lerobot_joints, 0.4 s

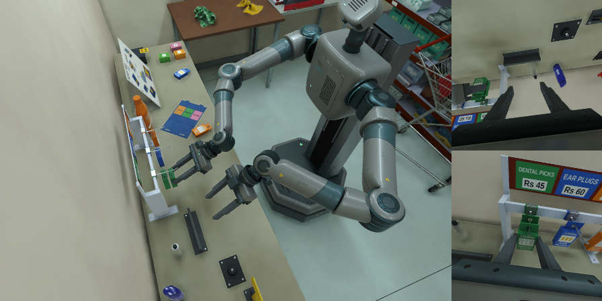R joints 82 -3 -92 67 25 -71 -96, 856 122 144, 85 0 -53, 0 -100 0, 49. L joints 93 57 -88 108 55 -66 59, 755 341 227, 71 0 -71, -1 100 0, 72. Torso joints 606. Base. Camera 839 711 1093, -19 -55 -81, -94 34 0
{"right_j1.pos": 81.7, "right_j2.pos": -2.8, "right_j3.pos": -92.1, "right_j4.pos": 67.4, "right_j5.pos": 25.3, "right_j6.pos": -71.1, "right_j7.pos": -96.2, "right_grip.pos": 39, "left_j1.pos": 92.5, "left_j2.pos": 56.7, "left_j3.pos": -88.3, "left_j4.pos": 108.0, "left_j5.pos": 55.0, "left_j6.pos": -66.5, "left_j7.pos": 58.7, "left_grip.pos": 57, "t1.pos": 605.5, "forward.pos": 0.0, "left.pos": 0.0, "turn_left.pos": 0.0}

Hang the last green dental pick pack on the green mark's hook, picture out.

{"right_j1.pos": 81.7, "right_j2.pos": -2.8, "right_j3.pos": -92.2, "right_j4.pos": 67.6, "right_j5.pos": 25.3, "right_j6.pos": -71.2, "right_j7.pos": -96.2, "right_grip.pos": 57, "left_j1.pos": 92.5, "left_j2.pos": 56.8, "left_j3.pos": -88.3, "left_j4.pos": 108.0, "left_j5.pos": 55.0, "left_j6.pos": -66.4, "left_j7.pos": 58.7, "left_grip.pos": 57, "t1.pos": 605.5, "forward.pos": 0.0, "left.pos": 0.1, "turn_left.pos": 0.0}
